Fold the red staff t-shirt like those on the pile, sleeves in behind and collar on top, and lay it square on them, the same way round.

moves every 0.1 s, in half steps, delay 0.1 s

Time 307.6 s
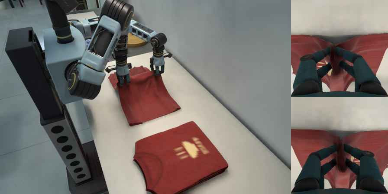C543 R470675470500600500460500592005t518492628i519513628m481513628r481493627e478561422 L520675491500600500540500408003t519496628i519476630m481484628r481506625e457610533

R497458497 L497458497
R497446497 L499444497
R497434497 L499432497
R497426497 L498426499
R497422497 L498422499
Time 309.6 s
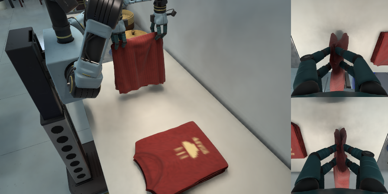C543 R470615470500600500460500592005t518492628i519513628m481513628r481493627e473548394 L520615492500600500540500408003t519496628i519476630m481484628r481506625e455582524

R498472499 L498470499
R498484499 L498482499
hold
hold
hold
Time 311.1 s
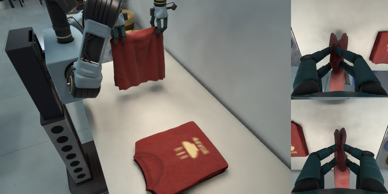C543 R470609470500600500460500592005t518492628i519513628m481513628r481493627e472547393 L520609492500600500540500408003t519496628i519476630m481484628r481506625e454579522

hold
hold
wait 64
R500498494500498500500 L497498497500498500500
R503498486500494500500 L498498495500496500500
R504498476501490498500 L498498493500490500500
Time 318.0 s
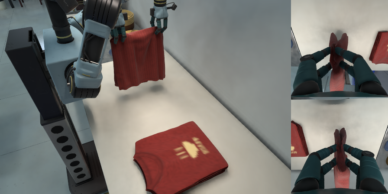C543 R470609470500600500460500592005t518492628i519513628m481513628r481493627e472547393 L520609492500600500540500409003t519496628i519476630m481484628r481506625e454579522

R507498468501486498500 L496498492500486500500
R510496459500482500500 L494498492500480500500
R515496450498476499500 L491496489500476500500
R519496439498472499500 L488496485500472500500
R521496431498468499500e541524436 L485496482500468500500
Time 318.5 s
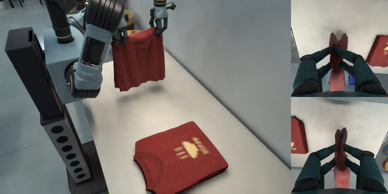C543 R472608463500600500450500587005t519492628i519513628m481513628r481493627e475548386 L519608490500600500550500414003t519496628i519476630m481484628r481505625e454578521

R521496427500464500500e550536433 L481496481500464500500
R523496426498462499500e549540432 L479494480500462500500
R523496426498462499500e542542434 L476496477499462502500
R523496427498462499500e543548436 L470496475499464502500i500541477
R520496429498462499500e536550438 L466496476500464500500
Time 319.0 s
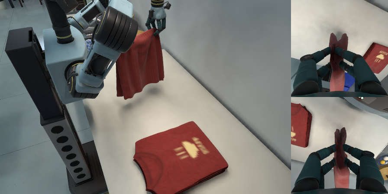C543 R477608447500600501429500571005t519492628i519513628m481513628r481493627e484555371 L516608486500600500571500430003t518496628i519476630m481484628r481505625e453577522

R519496431498462499500e526546441 L462496474500462500500
R519496432498462499500e516542442 L460496474500462500500m500531481
R518496434498462499500e510542444 L457496471497462501500
R518496436498462499500e505542447 L455496470497462501500
R517496438498462499500 L451496471499462502500
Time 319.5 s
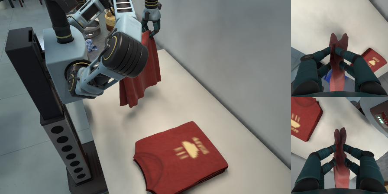C543 R482607432500600501412500548004t519492628i519513628m481512628r481493627e489565357 L509607480500600501588500452003t518496628i519477630m481484628r481505625e450574524

R516496442498462499500t499524485 L450496468499462502500
R514498446496462499500 L446496467500462500500
R514498448496462499500 L444496466500462500500
R511498449498462499500 L440498465499462502500
R510496453498462499500 L439498462499464502500
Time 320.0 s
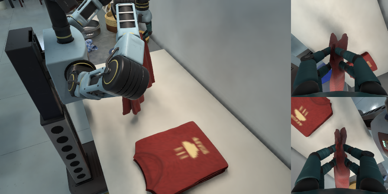C543 R486607420500600501402500522004t519492628i519512628m481512628r481493627e489574347 L498607473501600501598500479003t518496628i519477630m481484628r481505625e446571526

R509496455498462499500 L438498460497464501500
R508496458498462499500 L438496460499462502500
R505498461498462499500 L435496461497462501500
R503498465498462499500 L434496458499462502500
R503498467498462499500 L432498458500462500500e475470487
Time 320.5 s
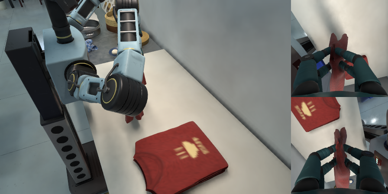C543 R489606410500600501400500494004t519492628i519512628m481512628r481493627e488582340 L485606464500600500600500507002t518496628i519477630m481484628r481505625e442566525

R501498471500462500500 L433498456500462500500e476468483
R499498472500464500500 L433498456498464499500e476470483
R497498478500466500500 L436498457497466501500e479474482
R498498482498468499500 L441498461497468501500
R496498486498470499500 L446498465499472502500
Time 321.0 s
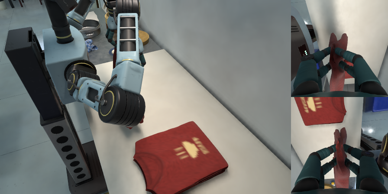C543 R490606403500600501406500467004t519493628i519512628m481512628r481493627e487587336 L471606455501600500594499534002t518496628i519477630m481484628r481505625e437560522

R496498488499474497500e489502490 L452498467499474502500
R495498490501478498500e487502489 L457498471499478502500
R494498492500480500500e486498491 L462498474497480501500
R496498494500482500500e491500495 L469500479498484499500
R494498498498486499500 L474500483498488499500
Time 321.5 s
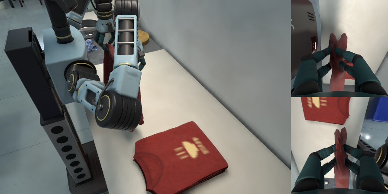C543 R489606400500600501414500450004t519493628i519512628m481512628r481493627e485589334 L462606447500600500586500551002t518496628i519477630m481484628r481505625e433555518

R496498499500490500500 L480500489500490500500
R496500499500492500500 L486498493
L491498495
L494498498
L496498501498498499500
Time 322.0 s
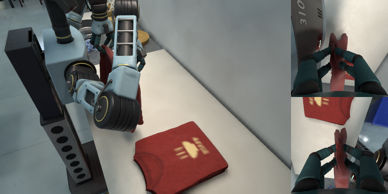C543 R489606399500600500418500443004t519493628i519512628m481512628r481493627e484589333 L458606444500600500583500556002t518495628i519477630m481484628r481505625e432554516

hold
hold
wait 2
R495498502 L497500501
L497500503
hold
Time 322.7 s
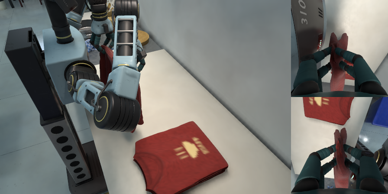C543 R489606399500600501418500443004t519493628i519512628m481512628r481493627e484589333 L458606444500600500582500557002t518495628i519477630m481484628r481505625e432554516

hold
hold
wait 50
B500498499
B499492495
B498481489
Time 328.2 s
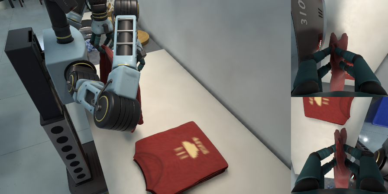C543 R489606399500600500418500443004t519493628i519512628m481512628r481493627e484589333 L458606444500600500582500557002t518495628i519477630m481484628r481505625e432554516

B497470483
R499500489 B497460478
B496452474
B494446470
B494443468
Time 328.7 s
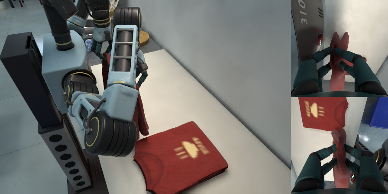C543 R492606378500600500414500449004t519493628i519512628m481512628r481493627e482589312 L464606425500600500586500551002t518495628i519477630m481484628r481505625e442554498

L494498500 B494443468
B494444469
B494448471
L496498505500500500500 B495454474
B496462478
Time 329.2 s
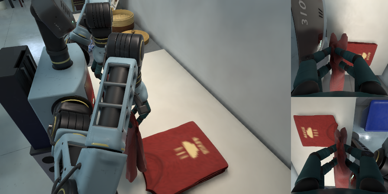C543 R493606339500600501409500459004t519493628i519512628m481512628r481493627e476588275 L470606389500600500591500541002t518495628i519477630m481484628r481505625e457554465

B498472484
B499483491
hold
L497500508
hold
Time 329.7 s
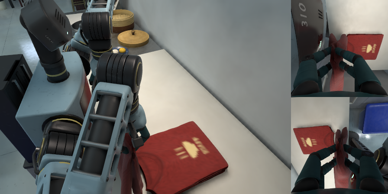C543 R492606322500600501407500463004t519493628i519512628m481512628r481493627e472588260 L472606373500600500593500536002t518495628i519477630m481484628r481505625e463554451

hold
hold
hold
hold
hold
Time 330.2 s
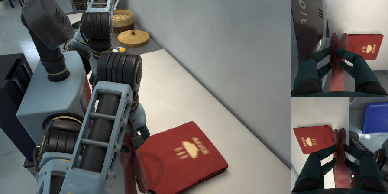C543 R492606323500600501407500463004t519493628i519512628m481512628r481493627e472589260 L472606374500600500593500536002t518495628i519477630m481484628r481505625e463554450

hold
hold
hold
hold
hold
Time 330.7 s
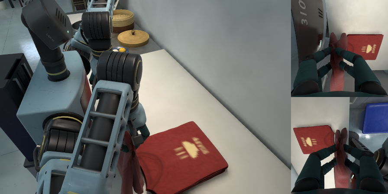C543 R492606323500600500407500463004t519493628i519512628m481512628r481493627e472589260 L472606374500600500593500536002t518495628i519477630m481484628r481505625e463554450

hold
hold
hold
hold
hold
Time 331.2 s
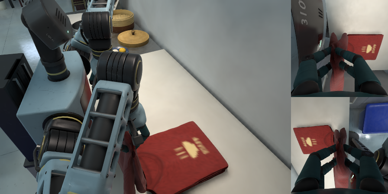C543 R492606323500600500407500463004t519493628i519512628m481512628r481493627e472589260 L472606374500600500593500536002t518495628i519477630m481484628r481505625e463554450

hold
hold
hold
hold
hold
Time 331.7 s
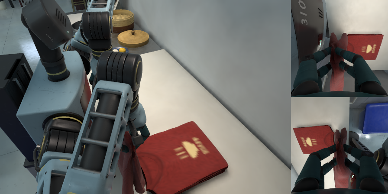C543 R492606323500600500407500463004t519493628i519512628m481512628r481493627e472589260 L472606374500600500593500536002t518495628i519477630m481484628r481505625e463554450

hold
hold
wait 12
R499504497 L499504497
R500508494 L500508494
R505516487500498500500e488514492 L505516487500498500500
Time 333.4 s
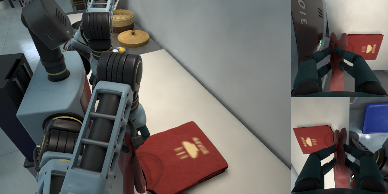C543 R492607323500600500407500463004t519493628i519512628m481512628r481493627e472589260 L472607374500600500593500536002t518495628i519477630m481484628r481505625e463554450

R506522481e483520488 L506524483
R508530477e482528485 L508532477
R508538477500496500500e482536483 L508538477498496499500
R507542479498496499500 L507544479
R507546486 L506546487498496499500
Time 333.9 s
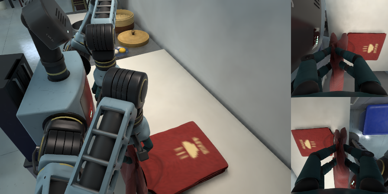C543 R494613318499600501408500462004t519493628i519512628m481512628r481493627e469594257 L474613369500600500592500538002t518495628i519477630m481484628r481505625e465554446

R508546494 L508548496
R511548504 L513548505
R518544510500498500500 L520546511
R526542515 L526542515
R535536516499498502500 L534536518499500502500
